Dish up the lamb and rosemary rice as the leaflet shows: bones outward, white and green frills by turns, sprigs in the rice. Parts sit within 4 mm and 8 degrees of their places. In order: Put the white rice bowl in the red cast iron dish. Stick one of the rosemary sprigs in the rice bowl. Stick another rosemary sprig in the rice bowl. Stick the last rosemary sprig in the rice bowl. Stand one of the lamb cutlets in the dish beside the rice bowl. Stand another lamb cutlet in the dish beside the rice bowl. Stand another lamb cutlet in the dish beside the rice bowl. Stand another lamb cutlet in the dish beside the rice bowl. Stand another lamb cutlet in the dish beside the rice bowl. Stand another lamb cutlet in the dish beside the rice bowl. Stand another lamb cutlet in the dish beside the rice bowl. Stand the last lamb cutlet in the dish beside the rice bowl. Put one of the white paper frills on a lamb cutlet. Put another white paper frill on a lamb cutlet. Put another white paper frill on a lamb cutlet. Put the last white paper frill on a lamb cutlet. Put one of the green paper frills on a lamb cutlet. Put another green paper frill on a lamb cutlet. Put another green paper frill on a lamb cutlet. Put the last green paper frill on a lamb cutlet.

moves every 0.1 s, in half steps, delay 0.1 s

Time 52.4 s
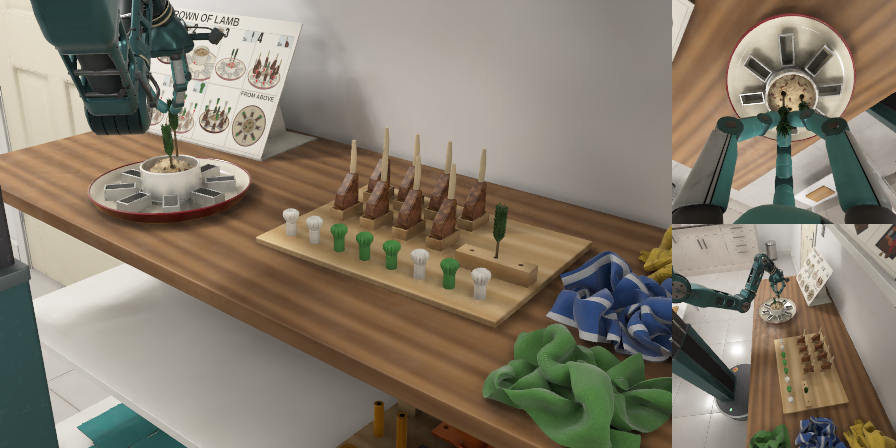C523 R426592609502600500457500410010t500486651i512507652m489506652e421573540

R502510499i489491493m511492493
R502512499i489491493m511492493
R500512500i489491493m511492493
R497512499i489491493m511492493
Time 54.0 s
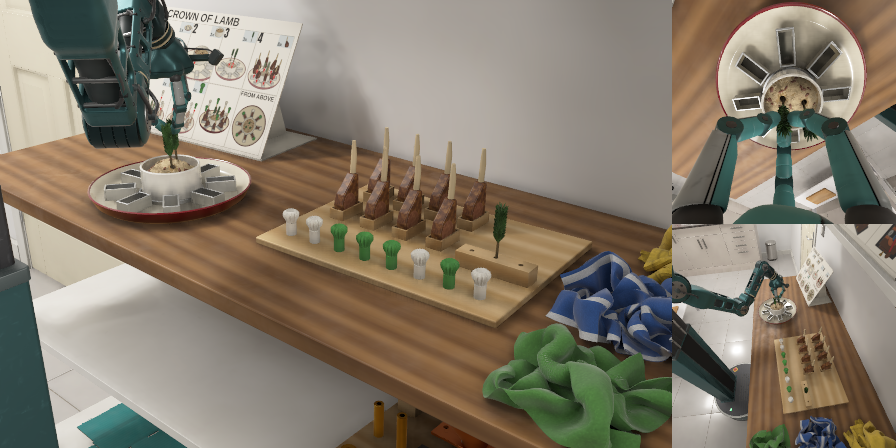C523 R425602609502600500457500410010t500486651i512507652m489506652e421577536

Ri489491493m511492493
Ri489491493m511492493
Ri490491494m510493494
Rt500504498i495496497m504497497
Rt500499500i501500500m499500500
hold
Rt500498500i501501500m499501500
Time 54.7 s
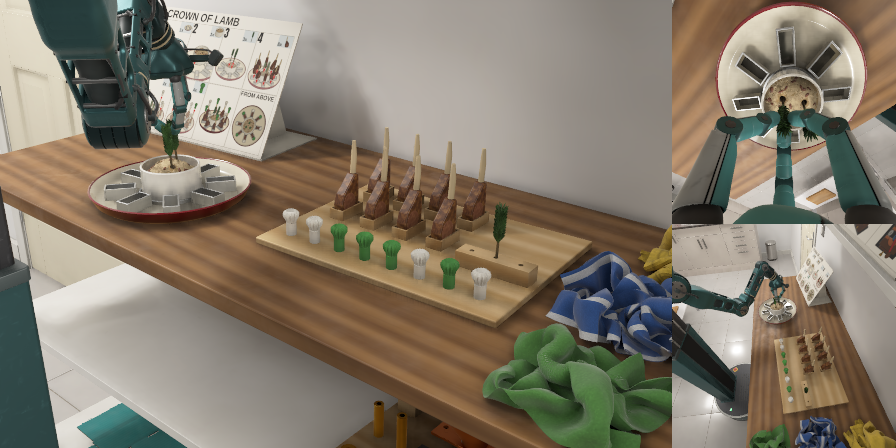C523 R424602609502600500457501410012t500485652i513507652m488507652e420577535

Rt500498500i502501500m498501500
Rt500497500i503502500m497502500
hold
Rt500498500m497502500
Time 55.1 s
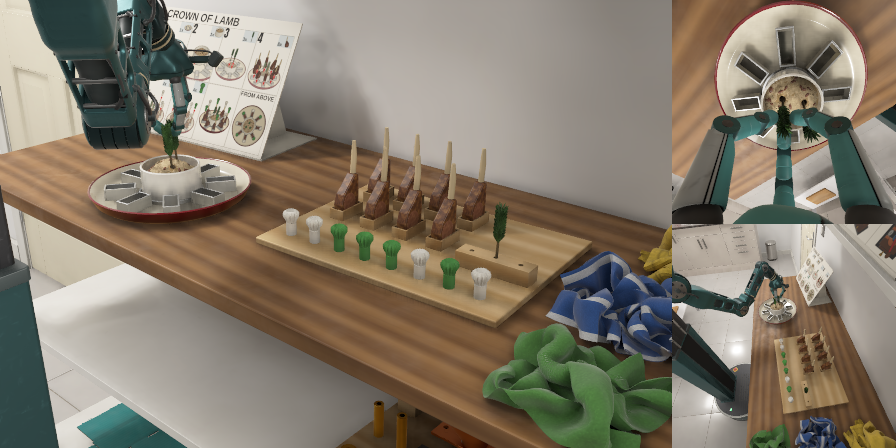C523 R424602608502600500457500410018t500482652i515509652m486508652e420577535

Ri502501500
Rt500499500m498501500
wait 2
R500482500t500498500i502501500m498501500
R502464499t500497500m497502500
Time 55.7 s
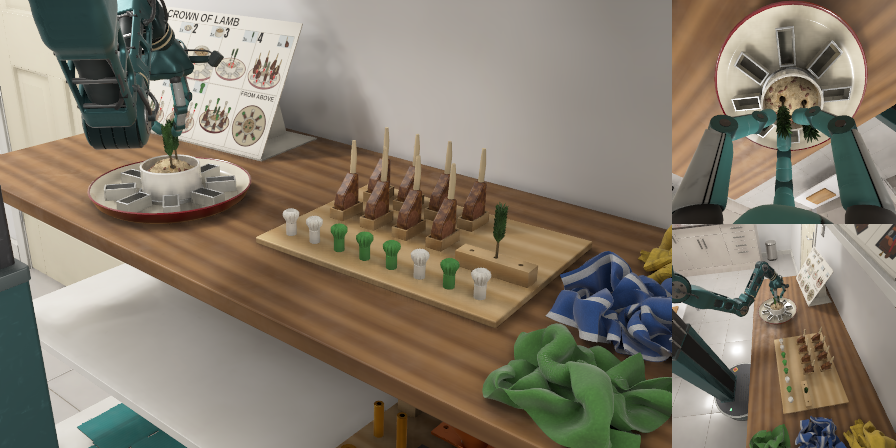C523 R424602608502600500457500410023t500481652i518510652m483510652e421577535

R509446496499502498500i502501500
R524442489499506498500
R551442476497512497500
R580450463494518496500
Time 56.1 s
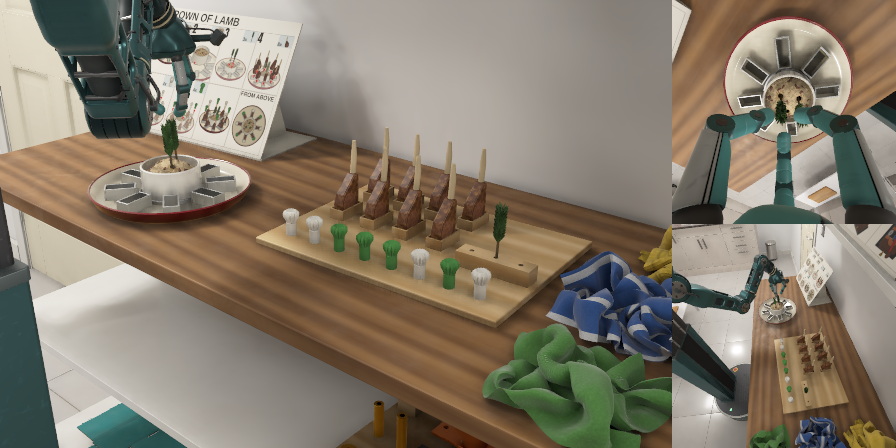C523 R427591607502600500454501411029t500478652i519511652m480511652e421574539

R605462451492524495500
R621476440492530495500
R625488435493532494500
R624492433493534492500
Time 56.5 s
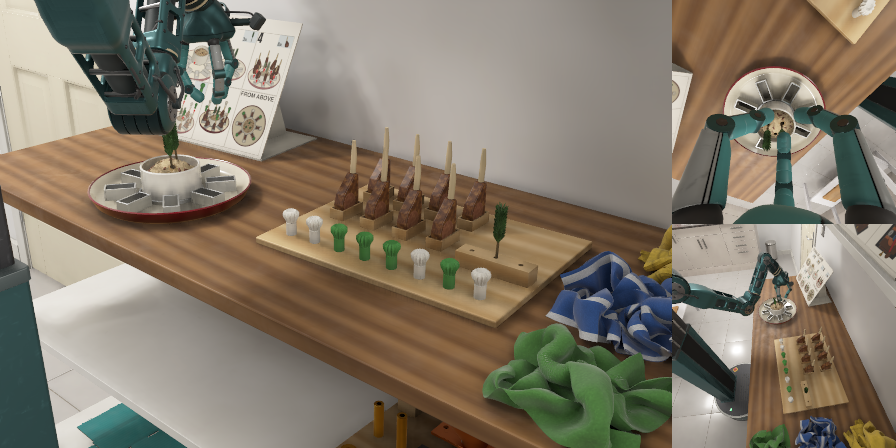C523 R449584596505600494439499421029t500478652i520511652m480512652e429573540

R622496433493534492500
R622498432495536493500
R622500427495538493500
R621500425496538495500
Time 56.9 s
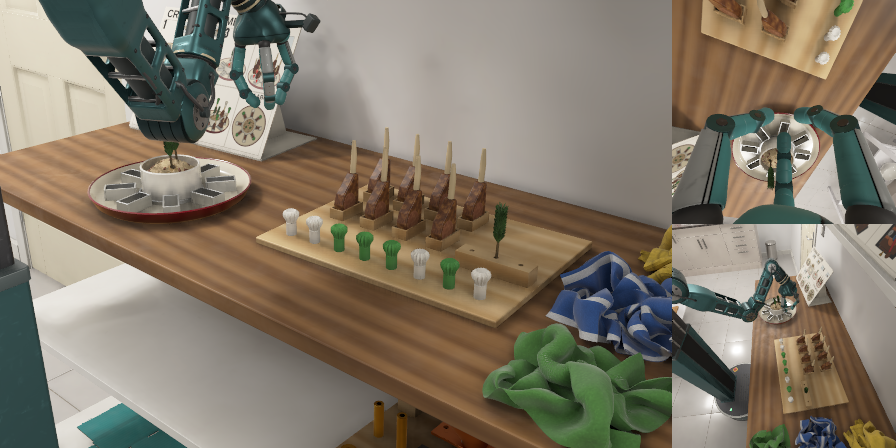C523 R475583582507599489421499438029t500478652i520511652m480512652e441575536

R619500424497538497500
R615500421497540499500
R612500418498542501500
R611500416500544500500
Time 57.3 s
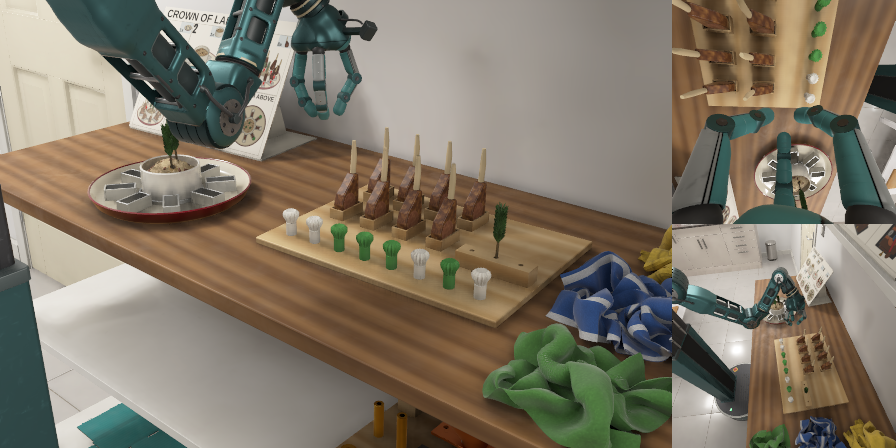C523 R498583566505599486407499463029t500478652i520511652m480512652e454575530

R611500414503544501500
R609500411504544500500
R608502409506544500500
R606502408510544498500
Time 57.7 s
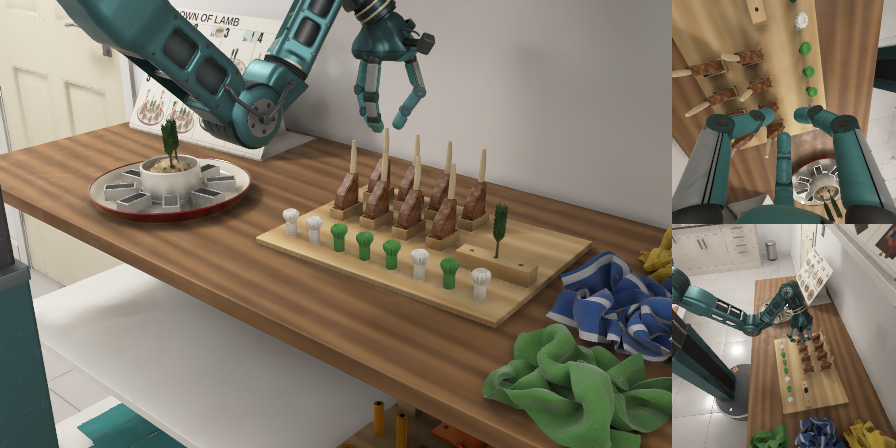C523 R521584548499599487400498493029t500478652i520511652m480512652e467572523

R604506408513542499500
R603510406515542499500
R601520407518540495500
R594528410519538493500
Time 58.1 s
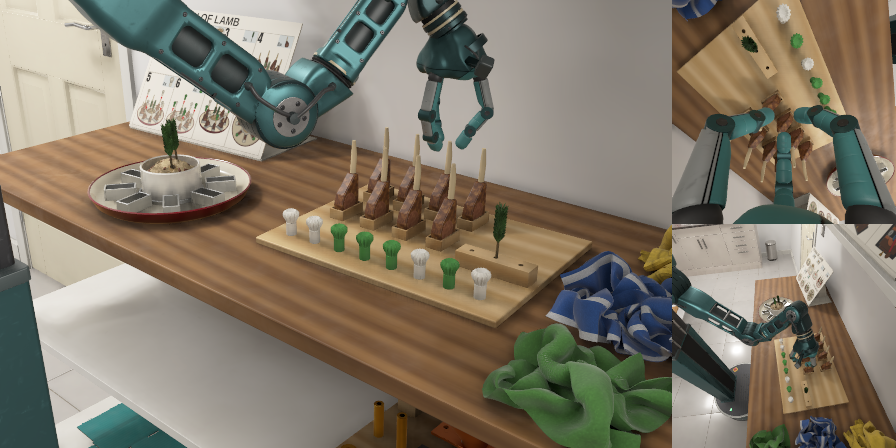C523 R542585530496600497403497523029t500478652i520511652m480512652e480568512

R576542425517530494500
R557550443513522495500
R532552471507514497500
R515544488
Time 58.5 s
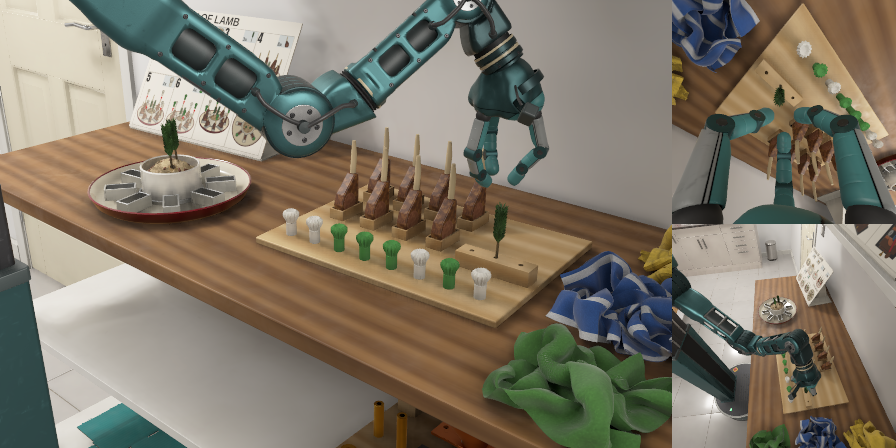C523 R557594515500600509409496542029t500478652i520511652m480512652e486567501

R502528499501502497500
hold
hold
R500500500
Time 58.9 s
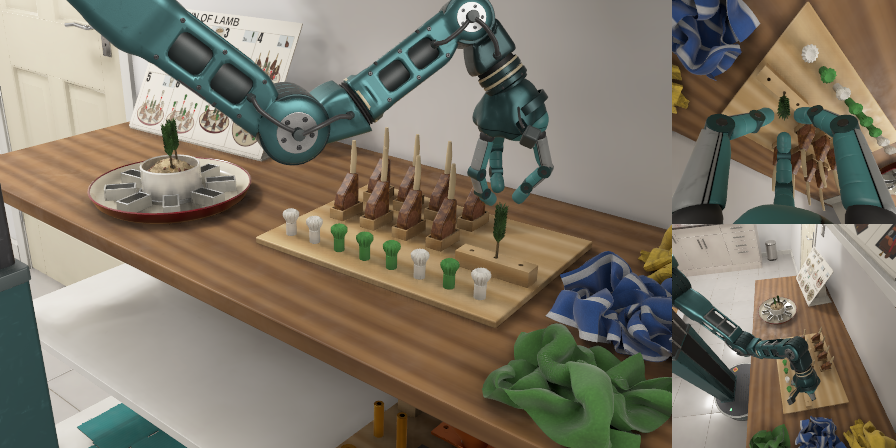C523 R558599515501600510410496543029t500478652i520511652m480512652e485569499

R500504500t500501500i498499500m502499500
R501518502498500501500t500503500i496498500m504498500
R500532500
R500538500498500501500t500503501i496498500m504498500
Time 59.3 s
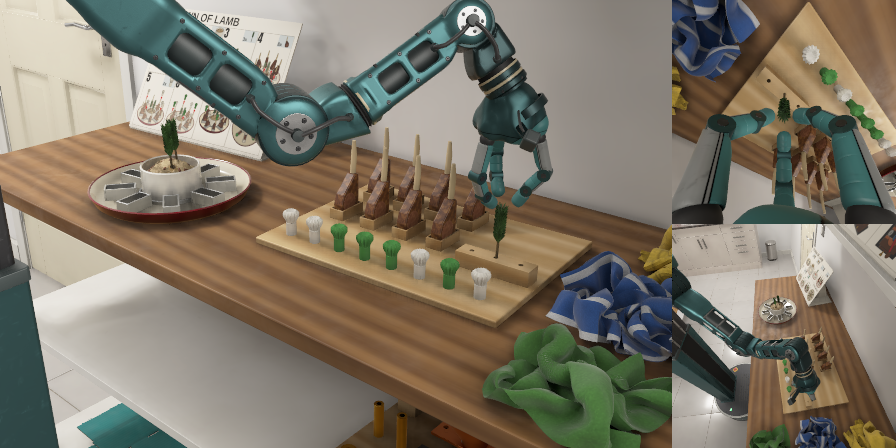C523 R558601515500600509410496543024t500479652i518510652m482510652e484570499

R500534500t500503501i496498500m504498500
R500522500t500504500i496498500m504498500
Rt500505500i496498500m504498500
R500500500t500505500i496498500m504498500
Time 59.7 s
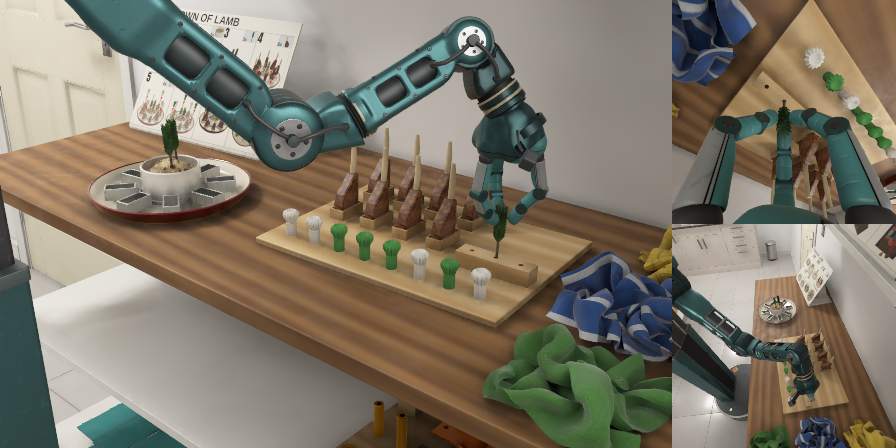C523 R558607515500600509410497543015t500483652i513508652m486508652e483571499

Rt500505500i496497500m504498500
Rt500503498i495497497m505497497
Rt500507496i490494494m510494494
Rt500510494i486492491m514492491
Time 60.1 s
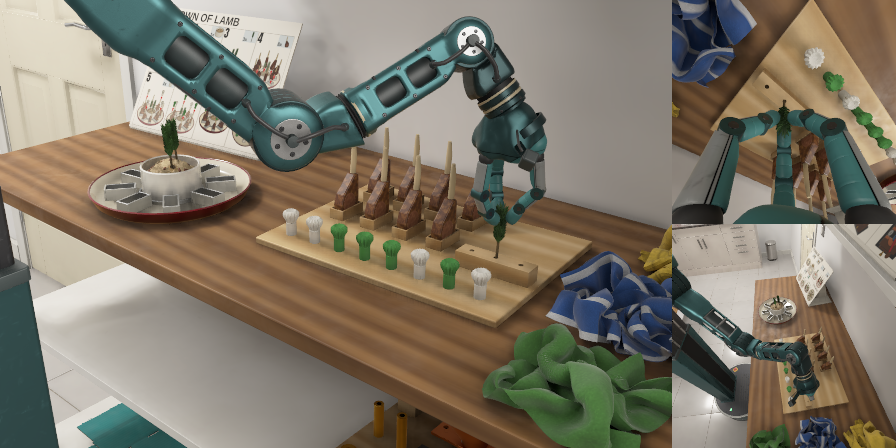C523 R558607515500600509410497543012t500485653i512507653m488507653e483571499

Rm513493492
hold
R500490500
R500480500m512493493
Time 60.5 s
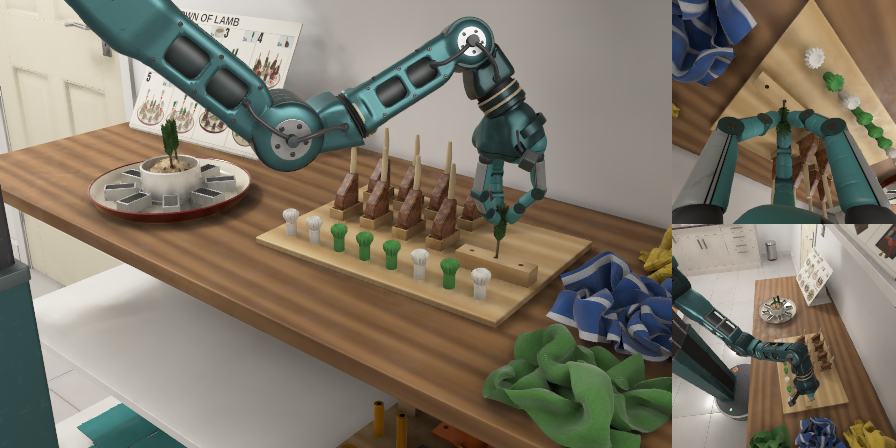C523 R558607515500600509410497543010t500486652i511506652m489507652e483571499

R500462500
R500452500
R500444500
R500446500
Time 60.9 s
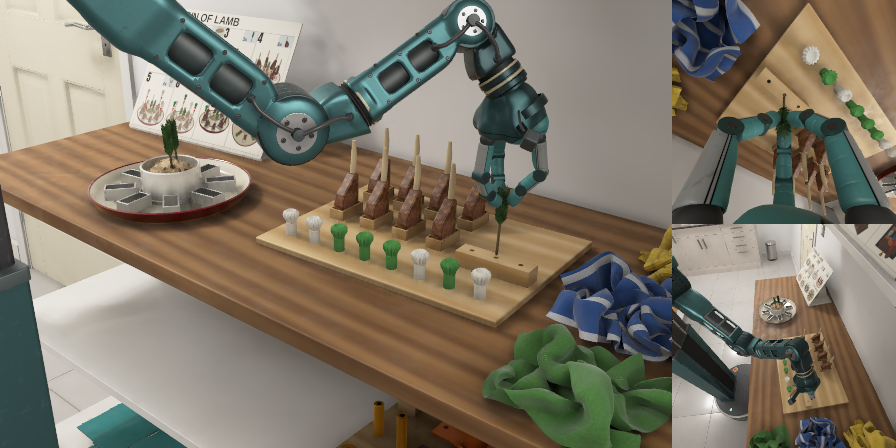C523 R558599515501600509410497543010t500486652i511506652m489507652e484570499

R500456500
R501470502
R500486500
R500494500
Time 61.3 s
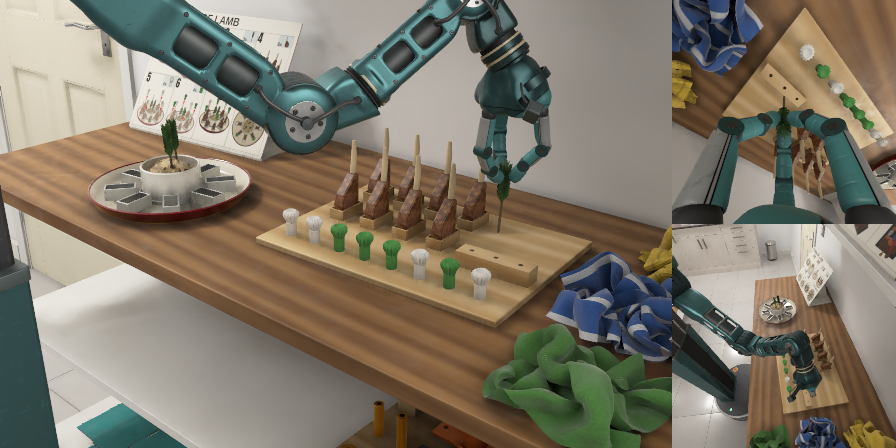C523 R558591515500600509410497543010t500486652i511506652m489507652e487566500

hold
hold
R485500512498494501500
R467498526496488500500
R438496545493482498500
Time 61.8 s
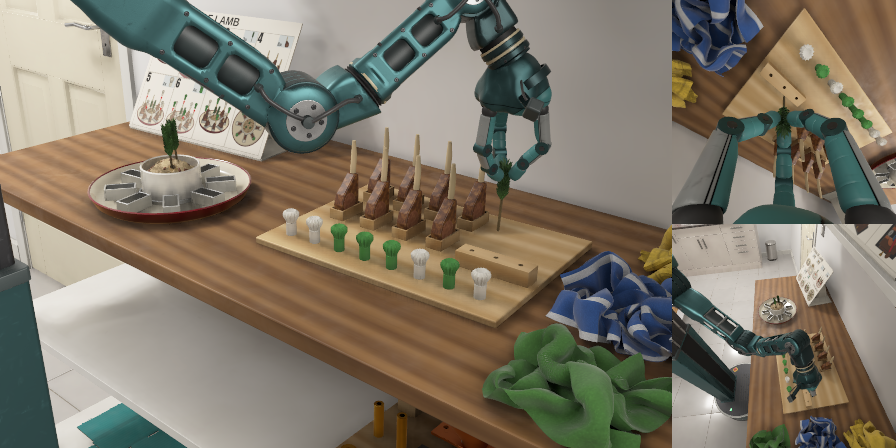C523 R558591515500600508409497542010t500486652i511506652m489507652e487566501

R416494560492476497500
R398490574494470496500
R387490580498464494500
R383488580500462494500
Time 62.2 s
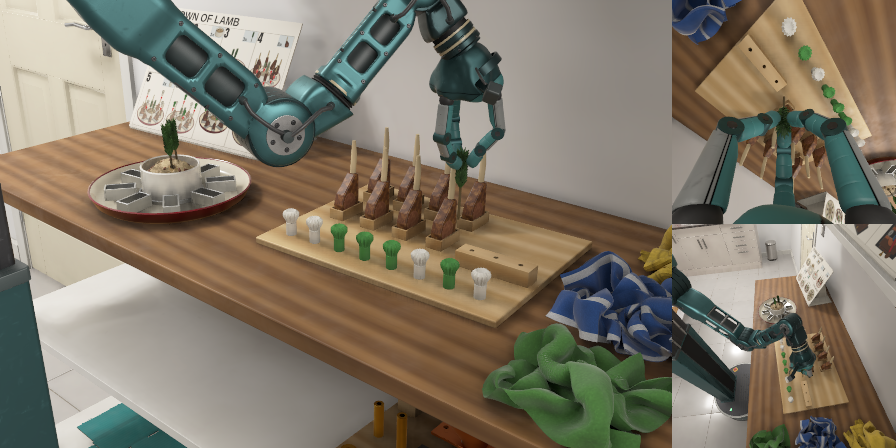C523 R542589527502600504404501527010t500486652i511506652m489507652e478573506

R382488578502460493500
R382486578504460494500
R382486578504458494500
R383484580505456496500
